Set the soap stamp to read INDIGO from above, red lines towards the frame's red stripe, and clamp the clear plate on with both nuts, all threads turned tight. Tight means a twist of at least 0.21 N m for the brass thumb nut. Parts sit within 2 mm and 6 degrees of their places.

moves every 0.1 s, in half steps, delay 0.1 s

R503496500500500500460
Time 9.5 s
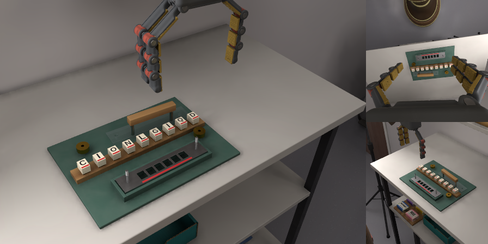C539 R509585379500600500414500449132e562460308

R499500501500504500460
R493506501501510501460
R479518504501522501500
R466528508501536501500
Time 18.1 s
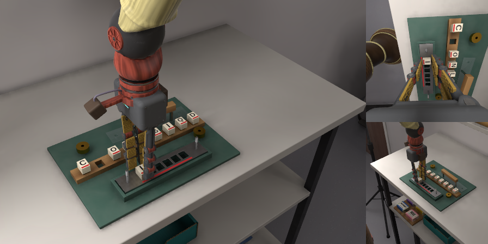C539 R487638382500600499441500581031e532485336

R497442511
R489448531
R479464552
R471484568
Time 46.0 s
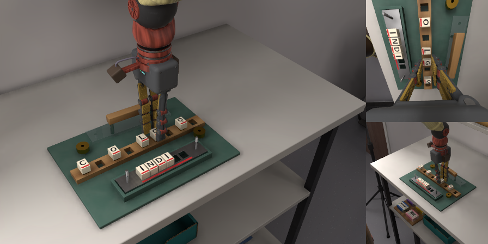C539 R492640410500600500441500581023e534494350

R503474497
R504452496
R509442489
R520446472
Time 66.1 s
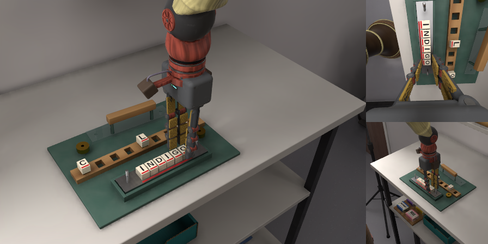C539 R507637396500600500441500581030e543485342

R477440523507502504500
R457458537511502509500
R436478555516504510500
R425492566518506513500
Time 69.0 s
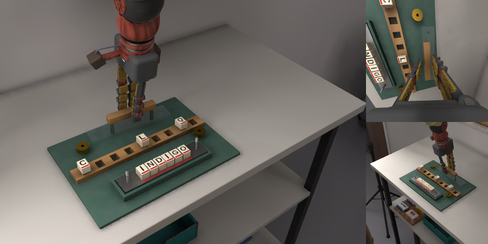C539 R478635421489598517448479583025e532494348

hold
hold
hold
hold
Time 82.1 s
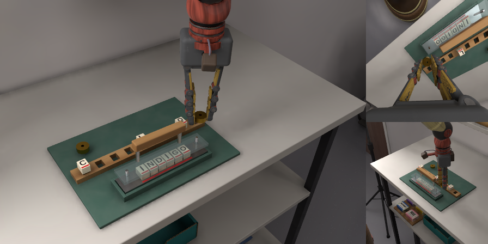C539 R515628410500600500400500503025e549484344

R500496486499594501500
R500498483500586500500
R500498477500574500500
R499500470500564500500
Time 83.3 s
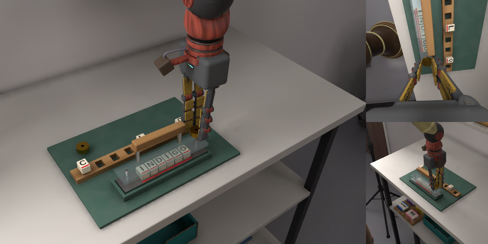C539 R514631402500600500448500586025e549483340

hold
R503498500
hold
R504502499
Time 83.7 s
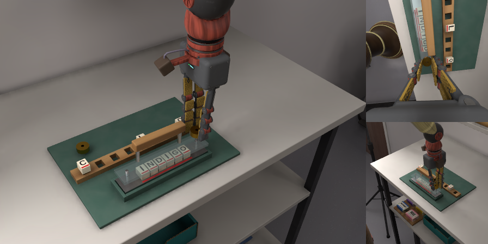C539 R514631402500600500448500586025e549483340

R504506499
R504508499
R503506500
hold
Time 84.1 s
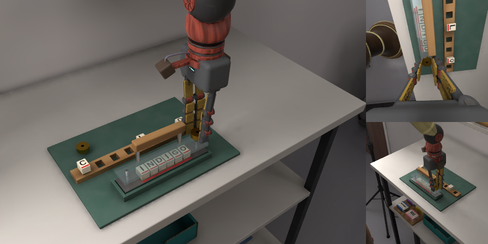C539 R514633402500600500448500586025e549484341

hold
hold
R501496499500510500500
R501496499500526500500
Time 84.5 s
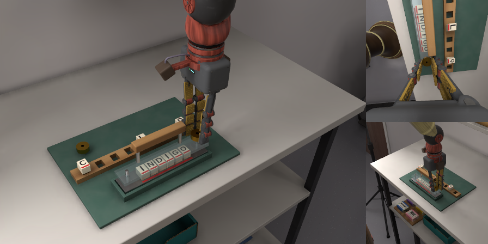C539 R514633402500600500449500586025e548484341

R501496499500556500500
R503496497500584500500
R503496497500598500500
R501496496500602500500
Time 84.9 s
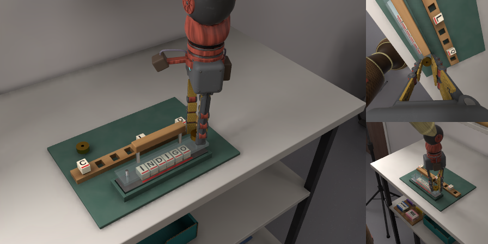C539 R515633401500600500492500600025e548484341

R500496497500602500500
R500496497500598500507
R501498499501574501500
R501498499501542501500
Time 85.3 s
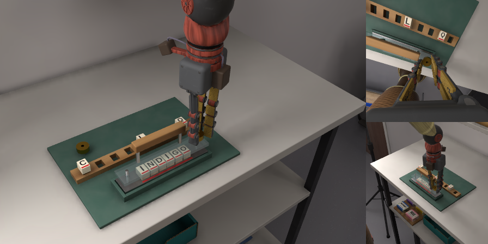C539 R514633401501600500559500581025e548484341

R501496499500510500500
R503496500500482500500
R503498500500442500500
R503498500500406500500
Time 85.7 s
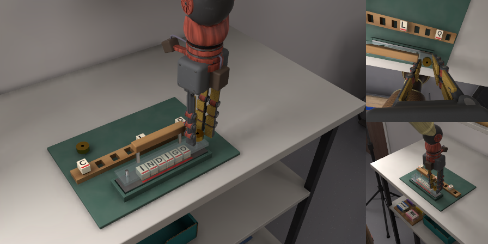C539 R514633401500600500559500581032e548484341

R501496501500388500500
R501496501500384500500
R500498500500384500500
R501498499500392500491
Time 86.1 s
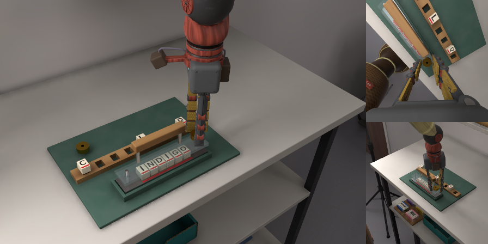C539 R514633401500600500484500599032e548484341

R501496499500420500500
R501496499500454500500
R501496499500490500500
R501498499500518500500
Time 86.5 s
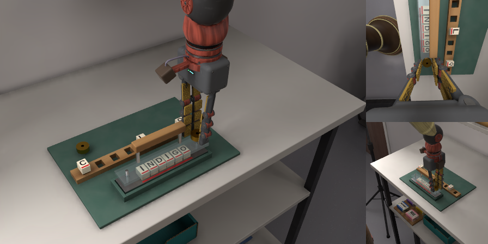C539 R514633401500600500439500579026e548484341

R501498499500560500496
R501498499500594500500
R501498499499612501500
R501498499500614503500
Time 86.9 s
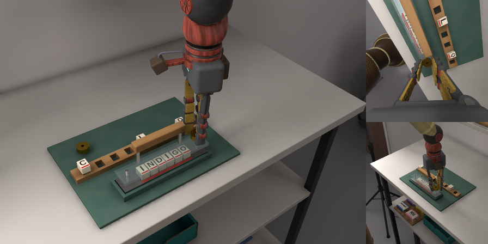C539 R514633401500600500483500599026e548484341

R503498500501614501500
R503498500500610500510
R503498500500582500507
R503498500500546500500
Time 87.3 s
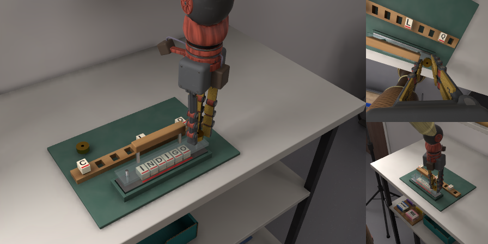C539 R514633401500600500559500581026e548484341

R503498500500510500500
R503498500500482500500
R501496499500440500500
R503496497500406500500
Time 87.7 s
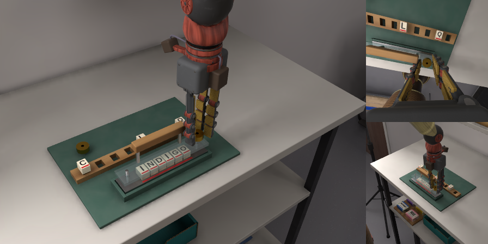C539 R514634401500600500559500580033e548484341

R503496497500388500500
R504496499500386500500
R503496500500384500500
R503496500500390500490
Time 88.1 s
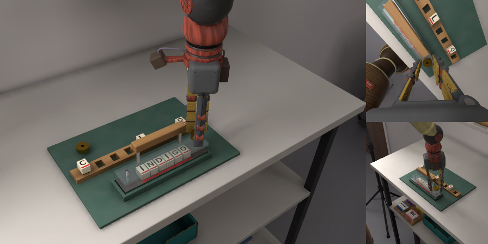C539 R514633401500600500484500599033e548484341

R501498499500420500500
R501498499501456501500
R503498500501490501500
R503496500500518500500
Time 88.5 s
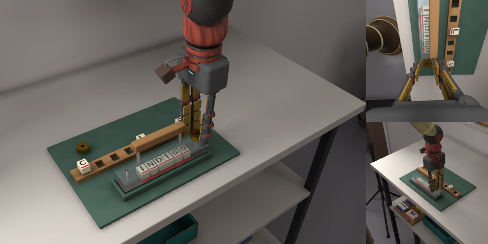C539 R514633401500600500439500579033e548484341

R503496500500558500500
R501496499500594500500
R501496499500612500500
R501496499499614501496
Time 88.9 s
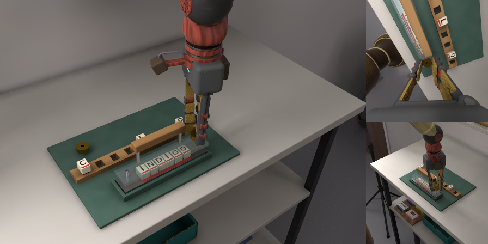C539 R514633401500600500483500599026e548484341

R503496500501614501500
R503498500501610501510
R503496500500582500507
R501496499500546500500
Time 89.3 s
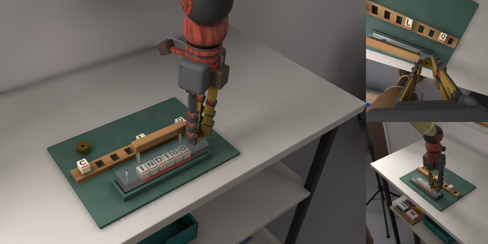C539 R514633401500600500558500581026e548484341

R501498499500510500500
R503498497500482500500
R504498499500440500500
R503496500500406500500
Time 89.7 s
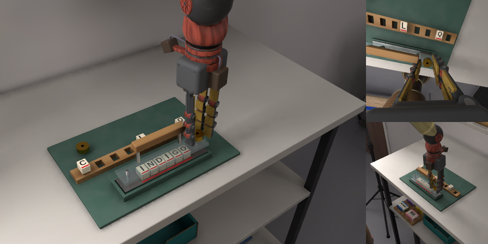C539 R514633401500600500559500580033e548484341

R503496500500388500500
R503496500500386500500
R503498497500384500500
R501498499500390500490
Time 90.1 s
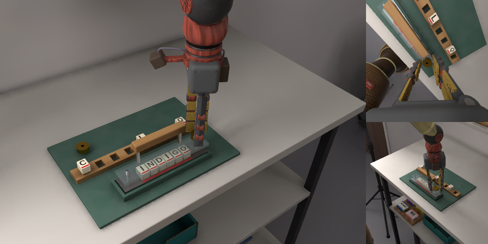C539 R514633401500600500484500599033e548484341

R503496500500420500500
R503496500500456500500
R503496500501490501500
R501498499501518501500
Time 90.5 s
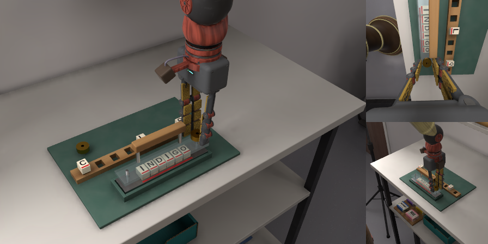C539 R514633401500600500439500579028e548484341

R503496497500558500500
R503498497499594501500
R501498499499612501496
R501496499500616500500
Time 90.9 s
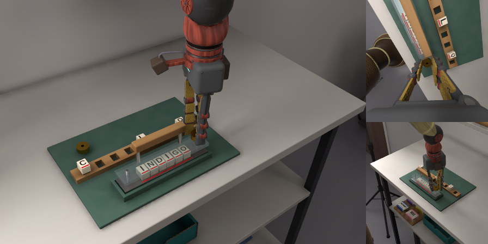C539 R514633401500600500483500599026e548484341

R501496499500614500500
R501496499500608500510
R501496499500580500507
R501496499500546500500
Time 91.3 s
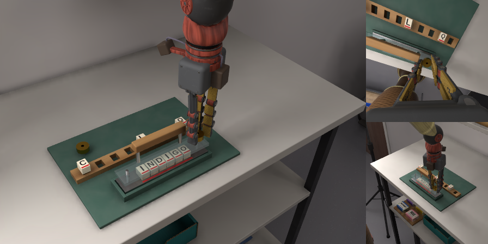C539 R514633401500600500558500581025e548484341

R501496499501512501500
R501496499500482500500
R503498497500440500500
R503498500500406500500
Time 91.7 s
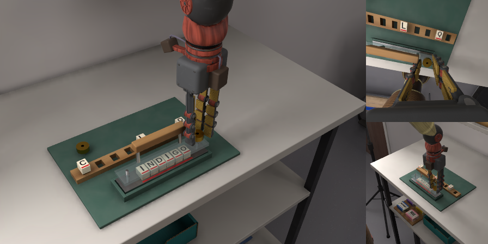C539 R514633401500600500559500581033e548484341

R503498500500388500500
R503496500500386500500
R504496499500386500500
R503496500500390500491
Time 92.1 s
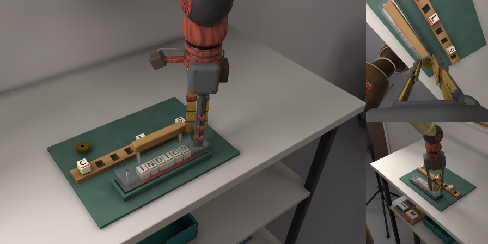C539 R514633401500600500484500599033e548484341

R501498499500420500500
R501498499500454500500
R501498499500480500500
R503496500
